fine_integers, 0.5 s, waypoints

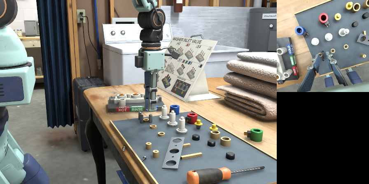R 462 81 837, -1 0 -100, -1 -100 0, 25. Camera 160 -765 1112, 28 93 -25, 96 -29 0
46233,8135,83743,31383,-217,-115,2536

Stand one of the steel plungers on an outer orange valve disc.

46356,8127,80610,31459,-219,-79,2536
